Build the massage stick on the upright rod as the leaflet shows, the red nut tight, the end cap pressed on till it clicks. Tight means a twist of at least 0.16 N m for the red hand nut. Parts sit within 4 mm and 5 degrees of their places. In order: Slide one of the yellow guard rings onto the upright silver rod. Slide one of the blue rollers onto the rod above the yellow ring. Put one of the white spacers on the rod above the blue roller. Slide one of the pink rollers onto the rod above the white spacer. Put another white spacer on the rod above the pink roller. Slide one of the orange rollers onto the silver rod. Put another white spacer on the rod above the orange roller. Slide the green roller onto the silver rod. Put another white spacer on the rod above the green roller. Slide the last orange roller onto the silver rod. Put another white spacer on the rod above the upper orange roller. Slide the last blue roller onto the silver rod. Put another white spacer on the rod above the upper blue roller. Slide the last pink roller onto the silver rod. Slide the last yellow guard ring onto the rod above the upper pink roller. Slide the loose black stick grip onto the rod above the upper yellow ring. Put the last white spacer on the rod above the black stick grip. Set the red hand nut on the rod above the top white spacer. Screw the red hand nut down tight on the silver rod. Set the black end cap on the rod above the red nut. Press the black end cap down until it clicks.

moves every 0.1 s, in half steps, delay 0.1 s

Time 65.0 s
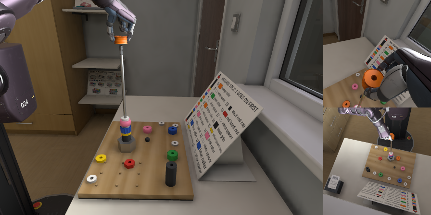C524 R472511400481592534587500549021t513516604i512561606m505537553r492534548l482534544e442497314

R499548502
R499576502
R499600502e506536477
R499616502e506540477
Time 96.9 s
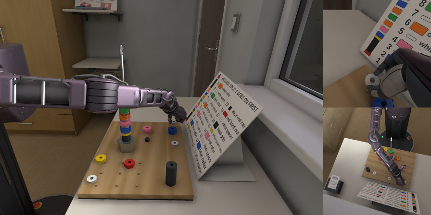C524 R519599440484592535591500542012t513521605i512556605m506536556r492535550l482533546e464543365

R465392453498494499500e501416422
R465392453e493420427
R466392451498496499500
R470392449499496502500
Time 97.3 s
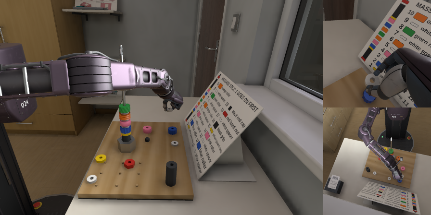C524 R512579431484593534590499544012t513521605i513556605m506536556r492535550l482533546e465527351

R471392448499496502500
R473392449
R473392449500496500500e472446446
R473392449500496500500
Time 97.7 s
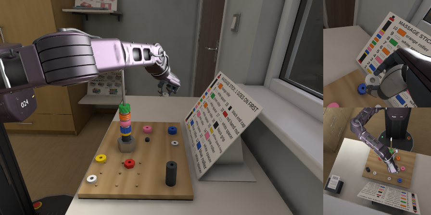C524 R507558421483593534589500546012t513521605i513556605m506536556r492535550l482533546e461515338

R471392448
R469394446497496500500
R466394447
R461396448
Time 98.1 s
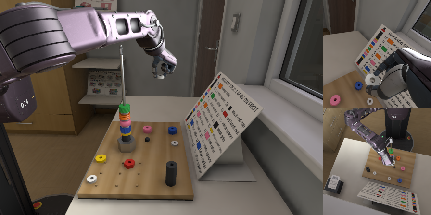C524 R502538410482593533588500548012t513521605i513556605m506536556r492535550l482533546e455506328

R454398450502498501500e462462461
R441406456
R426416462502498501500
R416438473
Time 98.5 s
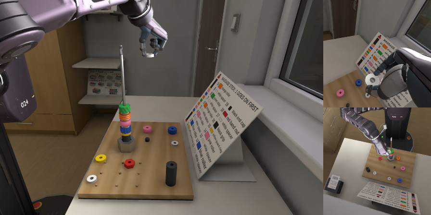C524 R492519400482593533587500549012t513521605i513556605m506536556r492535550l482533546e447499320

R413454480502498501500
R426474487
R446484489e473490476
R472494495
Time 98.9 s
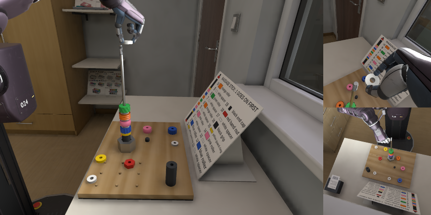C524 R477511396481592534587499549012t513521605i513556605m506536556r492535550l482533546e440496312

hold
hold
hold
hold
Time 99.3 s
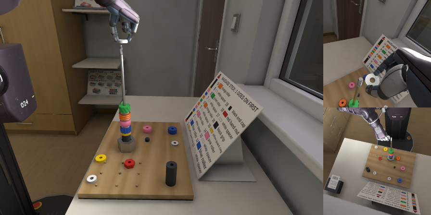C524 R475510395481592534587500550012t513521605i513556605m506536556r492535550l482533546e438495311

hold
hold
R499500504
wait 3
R488498516
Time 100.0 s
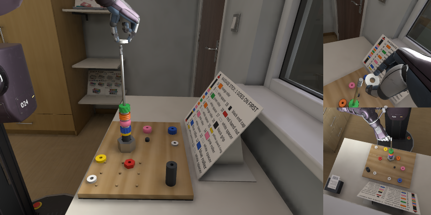C524 R475510396481592534587500550012t513521605i513556605m506536556r492535550l482533546e438495311

R479500529
R479506529
R487514518
R495522507
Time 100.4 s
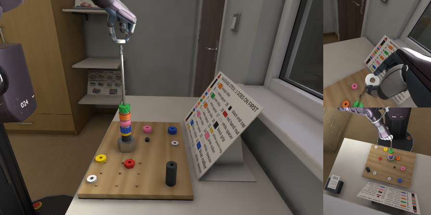C524 R472511400481592534587500550012t513521605i513556605m506536556r492535550l482533546e439494313

R498532503
R499554502
R498580503
R499602502e509536480
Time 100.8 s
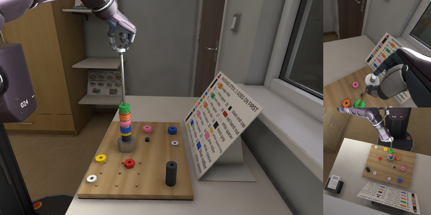C524 R472519400481592534587500550012t513521605i513556605m506536556r492535550l482533546e439496312

R499614502e510538483
R499618502e513540485
R499620502e517544490
R499610502e517542493
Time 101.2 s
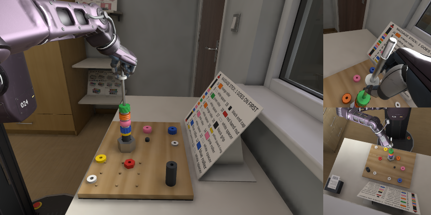C524 R472541400481592534587500550012t513521605i513556605m506536556r492535550l482533546e442504308

R499600502e517540497
R496578502
R496556502t501505499i501496499r500500499l500501499
R499530502t500502500i500499500l500501500
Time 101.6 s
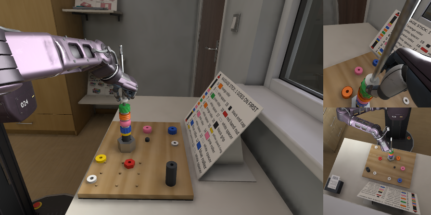C524 R472560400481592534587500550012t513521605i513556605m506536556r492535550l482533546e445511308

R499512502t500499500i500501500r500500501l500500501
Rt500496500i500503500r500500501l500499501
R499500502t500495500i500505500l500499500
Rt500494500i500507500m500500502r500500502l500500501
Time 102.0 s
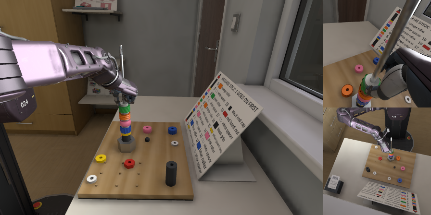C524 R472562400481592534587500550016t513519605i513558605m506536556r492535551l481533546e446513308

Rt500497500i500505500m500500504l501499502
Rm500500505l501500503
R500496497r500500502l501499502
R508490486m500500502
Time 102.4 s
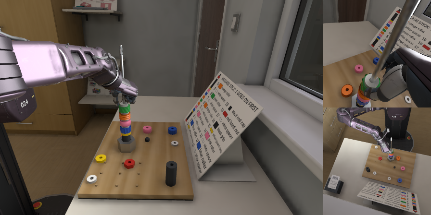C524 R472562400481592534587500550022t513515605i513564605m506536560r492534553l482533548e446513308

R514474473m500500501r500500502l500500501
R518442468498500499500
R512412472494500498500
R507392480491500496500r500499501e473452496
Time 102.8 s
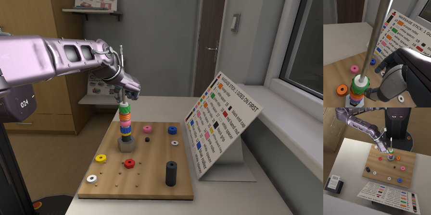C524 R475555395481592533587500550022t513515605i513564605m506536562r492534555l482532549e443513305

R503382490489500495500e479444509
R500378497487500494500e483440520
R494378508484500491500e487436532
R488380521478498487500e489426551
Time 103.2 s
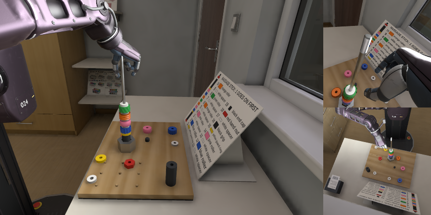C524 R476532392485595526587500550022t513515605i513564605m506536562r492534555l482533550e439503306

R480392535473498483500e490420566
R474422550468498482500e485416577
R471456562467498481500e477416584
R468494570465498480500e478430590
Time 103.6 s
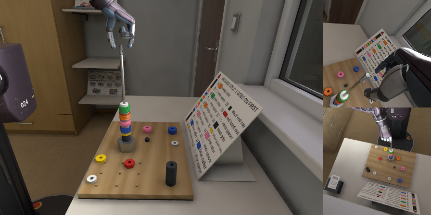C524 R473514399495600508586500551022t513515605i513564605m506536562r492533555l482533550e436487318

R466528572468498480500t500493500i500507500e488448590
R468564570469496481500e498464589
R471592565474496484500e506478588
R478608555479496488500i500503500e513492582
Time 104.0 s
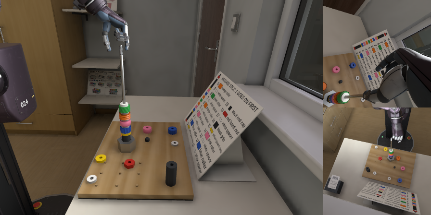C524 R467521412508599486585500552031t513510605i513569606m506536562r492533555l482533550e434476336

R483616544485496490500
R487618532489496492500t500499500
R489620526492496494500
R492618521493496495500e530530568
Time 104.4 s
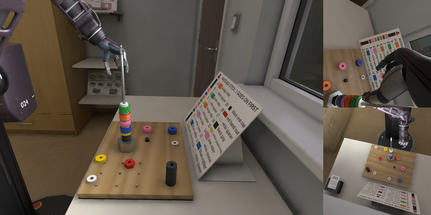C524 R464543419515596476584500554033t513508605i513571606m506536562r492533555l482533550e437476351

R495620518495498497500e532538569
R498620513495498497500e544554563
R500620507497498498500e559578549
R502622504498498499500
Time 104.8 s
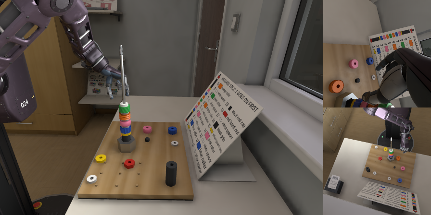C524 R463567422518595473583500556033t513508605i513571606m506536562r492533555l482533550e444484365

R504620498498498499500
R506612495
R506596492500498497500e538584515
R507572490e534574497
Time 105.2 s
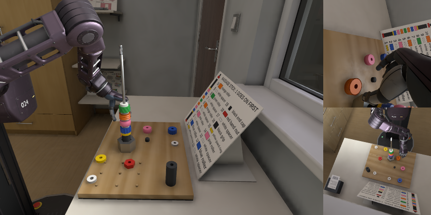C524 R465590422519594472582501557033t513508605i513571606m506536562r492533555l482533550e454501373

R507546490
R503522495
R498506499500500500500
R497500500
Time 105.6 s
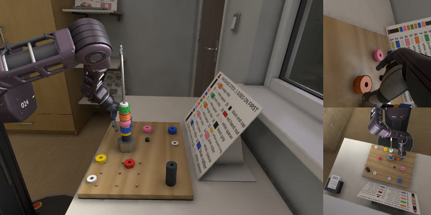C524 R466598420520594472582500557033t513508605i513571606m506536562r492533555l482533550e459511372

hold
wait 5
R506488492
R512478486
R511472491500506500500
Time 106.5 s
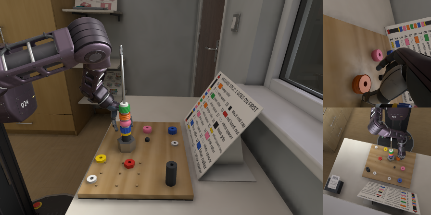C524 R467597419519594472582500557033t513508605i513571606m506536562r492533555l482533550e459511372

R505474503500510500500
R495492514500512500500
R488514516500510500500
R489528509500508500500
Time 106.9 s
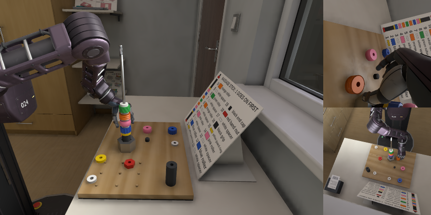C524 R467594420518594471585500552033t513508605i513571606m506536562r492533555l482533550e458508371

R494528501
R498516499
R498506499
hold
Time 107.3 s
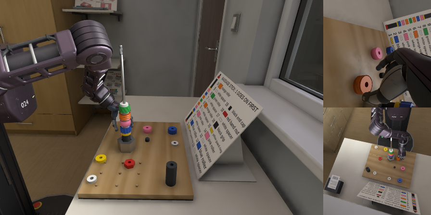C524 R466598420517594471587500550033t513508605i513571606m506536562r492533555l482533550e459512374

hold
R507484490498496499500
R513470485498494499500e497468473
R507460493500494500500e492464480
R497466510e491472496
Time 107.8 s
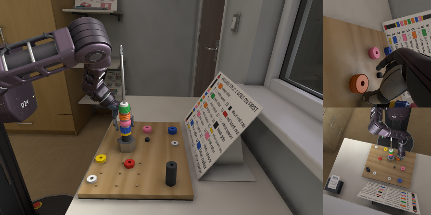C524 R468596419518594470586500552033t513508605i513571606m506536562r492533555l482533550e459510371

R489492519500502500500
R487520515500506500500
R491536506500506500500
R497536498
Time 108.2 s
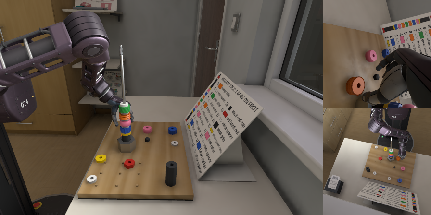C524 R466594421517594471586500551033t513508605i513571606m506536562r492533555l482533550e458508373

R501522496
R500510497
hold
hold
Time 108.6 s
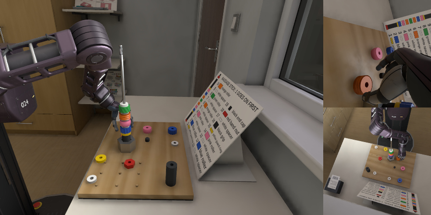C524 R466599420517594470587500550033t513508605i513571606m506536562r492533555l482533550e459512374

hold
R502516494t500502500i500498500
R505534489t500507500i500493500m500500499r500500499l500500499
R506540487t500502500i500499500m500500501r500501500l500500501e507524500
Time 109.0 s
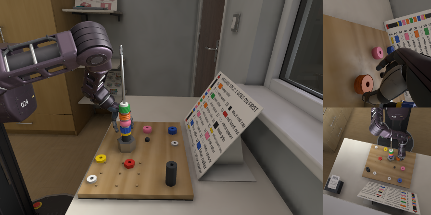C524 R467601420517594470587500550032t513508605i513570606m506536562r492533555l482533550e459513374

R505534489t500507499i500494499m500500499r500500499l500500499
R502522494t500504500i500495500m500500501r500500501l500500501
R500512497i500495500
Rt500504500i500496500
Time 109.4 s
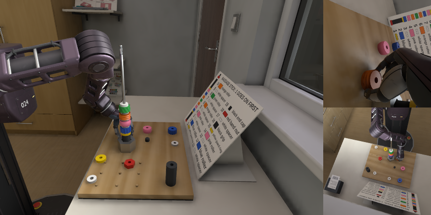C524 R468607418517594470587500550023t513514604i513564605m506536562r492534555l482533549e460518374

Rt500502500i500498500
Rt501506499i501493499m500500499r500500498l501500499
Rt501511498i502489498m500500497l501500498
Ri502488498r500500497
R499490502t500513498i501487498m500500497l501500498
R499472502m500500497r500500498l501500498
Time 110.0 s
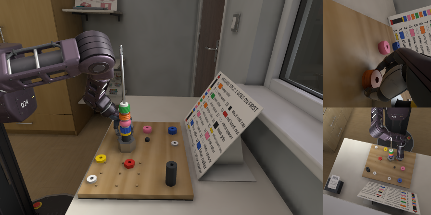C524 R468607418517594470587500550020t513516604i513562605m506536560r492534553l482533548e460518374

R496446509t501512498r500500498
R492418519498502499500m500500497r500500498l500500498
R490398525e472424498
R490386527m500500497r500500498l500500498e467416494
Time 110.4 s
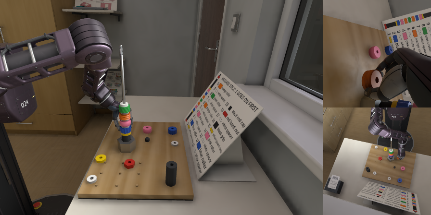C524 R467595420517594470587500549020t513516605i512562606m506536556r492533551l483533546e459511373

R490384525e462416488
R492382521e449408489
R494380515m500501498r500501498l500501499e445410481
R496378509e450426470
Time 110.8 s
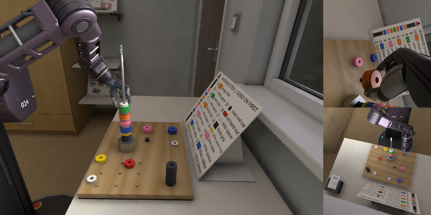C524 R466572424517594470587500549020t513516605i512562606m506536554r492533550l483533545e451494371

R499380502e457440460
R502378497e447436460
R504378491500498500500r499501499l500501499e448442459
R504380488e452452457
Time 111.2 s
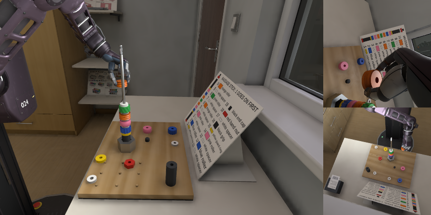C524 R466549424517594470587500549021t513516605i512562606m506537553r492534548l482534544e441481364

R507382480e450456457
R510382475502500501500e452462457
R512382469e463474455
R512386462e465478456
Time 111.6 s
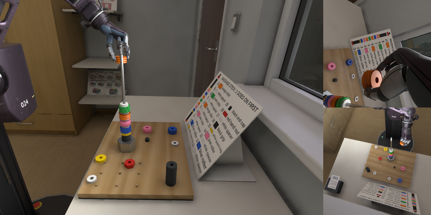C524 R467525420517594471586500550021t513516605i512562606m506537553r491535548l482535543e432472356

R517400451500498500500e461478455
R521418436e456478452
R523452426e469490444
R523488419498502499500
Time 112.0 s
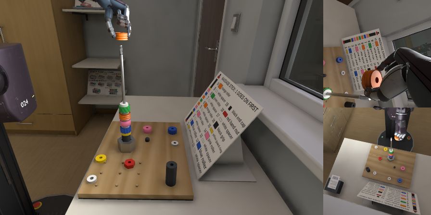C524 R471507409517594472586500551021t513516605i512562606m506537553r491535548l482535543e424467346

R523514426
R518520444498502499500
R510514468
hold
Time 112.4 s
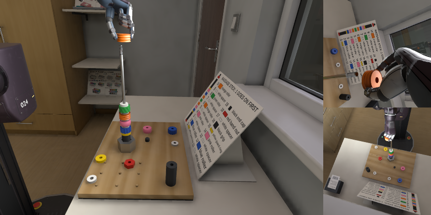C524 R475509396517594471587500550021t513516605i512562606m506537553r491535548l482535543e423469334

hold
R499500502
hold
R498500503
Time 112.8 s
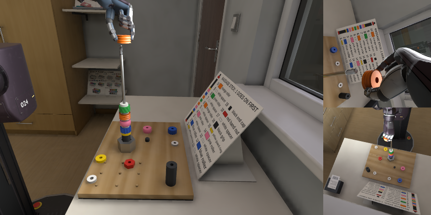C524 R475509395517594471587500550021t513516605i512562606m506537553r491535548l482535543e423470333

R487498518
R479500534
R476504537
R481510531500502500500t500512497r500501499l500501500e492490526
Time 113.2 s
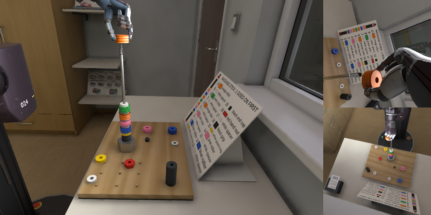C524 R473509398517594471587500550021t513516605i512562606m506537553r491535548l482535543e423469335

R490514517
R495518507
R499530502
R499538502502500501500
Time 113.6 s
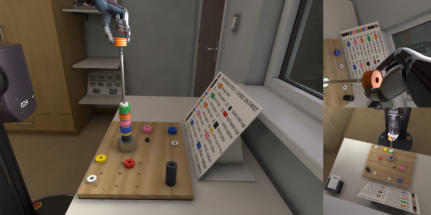C524 R471512401517594470587500549021t512516604i512562606m506537553r491536547l482535543e422468338

R499530502508500506500
R500514500517500510500
R502504497526500516500
R502500494532500518500
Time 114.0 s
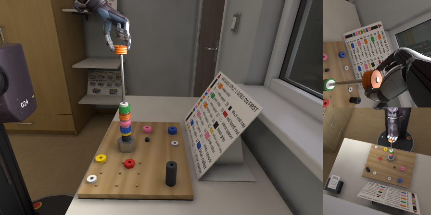C524 R471517401513597477587500549021t512516604i512562606m506537553r491536547l482535543e424470336

R503500495535500520500e514528449
R502500497537500521500
R502500497535500520500
R502502497535500520500
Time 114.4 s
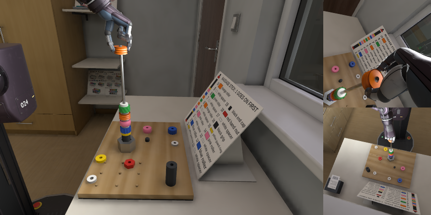C524 R472518401499600501587500549021t512516604i512562606m506537553r491536547l482535543e428475326

R502504497535500520500
R501504496535500520500
R501506496535500520500
R502508497532500518500
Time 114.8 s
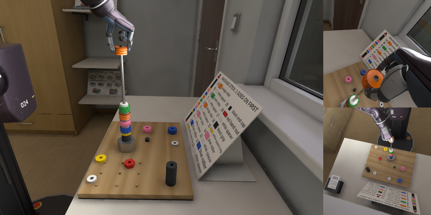C524 R472518400486596524587500549021t512516604i512562606m506537553r491536547l482535543e431483317

R501518498521500512500e507528473
R499536502510500507500e504518483
R498570503502500501500e507516490
R498596503497500498500e511516495
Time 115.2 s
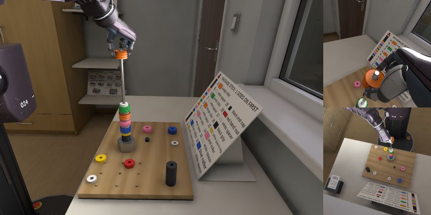C524 R472523400479591536587500549021t512516604i512562606m506537553r491536547l482535543e433489312

R499612502495500497500
R499616502e527532500
R499612502e534544497
R497602500
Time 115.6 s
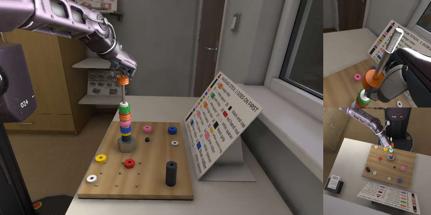C524 R472545400480592534587500549021t512516604i512562606m506537553r491536547l482535543e436493311

R497578500e528540498
R497556500t500509499i501490498e523540495
R499530502t500503500i500497500e515530496
R499514502t500499500i500501500
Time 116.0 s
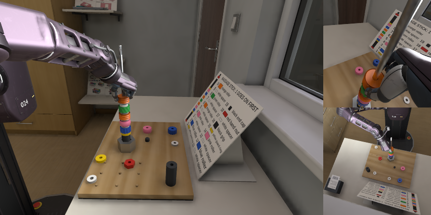C524 R472559400480592534587500549021t512516604i512562606m506537553r491536547l482535543e442501311

Rt500497500i500504500
Rt500495500i500505500
Rt500493500i500508499m500499504r500500503l500498502
Rt500496500i500505500m500498506r500499503l500499502
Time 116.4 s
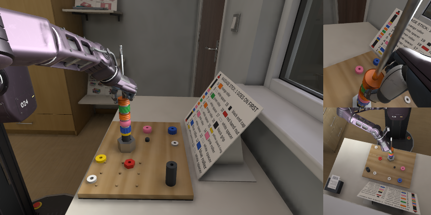C524 R472560400481592534587500549027t512512604i512566606m506537553r491536547l482535543e443503310

Rm500499507r500498506l500499504
R503496495i500499500m500500505r500499504l500499502
R511490481m500501504r500500503l501498503
R516490460t501504501i501496500r500500503l501499504
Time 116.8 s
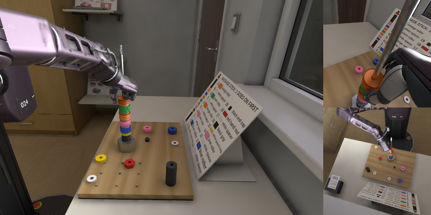C524 R472560400480592534587500549031t512509604i512570605m506536560r491534552l481534547e443503310

R517496438t501502500i501499500
R507514421498498499500t501507500i501495500l500500501e461554433
R490538414498496499500t500502500i500497500l500500501
R474558416t500504500i500495500l501500500e446580428
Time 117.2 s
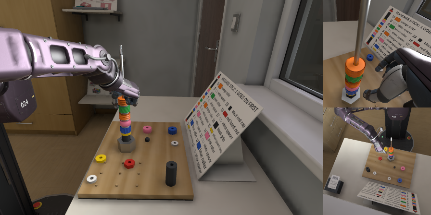C524 R475560387481592534587500550026t513513604i513566605m506537562r492534555l482533550e437509301

R461570423497496500500t499500500i500499500l500500501e441582434
R455576432497496500500
R453580435500494500500t500499500
R453582438502494501500
